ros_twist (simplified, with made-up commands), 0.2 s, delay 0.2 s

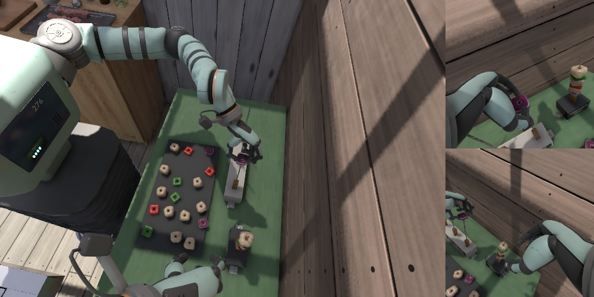R 545 -211 374, -8 41 -91, 98 18 0, 19, tips 13 17 104, 13 62 105, 5 36 62. L 600 32 254, -1 -46 -89, -100 1 0, 14, tips 14 -20 91, 15 -55 92, 5 -38 53. Base. Camera 566 -229 751, -4 51 -86, 98 17 6

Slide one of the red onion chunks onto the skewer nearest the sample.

right_twist: {linear: {x: 0.000, y: 0.000, z: 0.000}, angular: {x: 0.00, y: 0.00, z: 0.00}}
right_gripper: {position: 0.019}
right_thumb: {thumb_x: 0.000, thumb_y: 0.000, thumb_z: 0.000}
right_index: {index_x: 0.000, index_y: 0.000, index_z: 0.000}
right_middle: {middle_x: 0.000, middle_y: 0.000, middle_z: 0.000}
left_twist: {linear: {x: 0.000, y: 0.000, z: 0.000}, angular: {x: 0.00, y: 0.00, z: 0.00}}
left_gripper: {position: 0.000}
left_thumb: {thumb_x: 0.000, thumb_y: 0.000, thumb_z: 0.000}
left_index: {index_x: 0.000, index_y: 0.000, index_z: 0.000}
left_middle: {middle_x: 0.000, middle_y: 0.000, middle_z: 0.000}
cmd_vel: {linear: {x: 0.000, y: 0.000}, angular: {z: 0.00}}
